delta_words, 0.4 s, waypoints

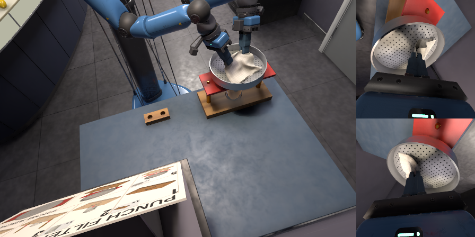R 112 617 633, 45 88 -13, -54 39 75, 3. L 181 617 681, -3 88 -47, 54 -39 -75, 4. Base. Camera 886, -11 84 53, 99 13 0

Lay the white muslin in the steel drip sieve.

R left 20 down 37 away 27 tipaway 2 tipleft 1 close 3 L left 18 down 37 away 28 tipaway 2 tipleft 1 close 2 B500500500
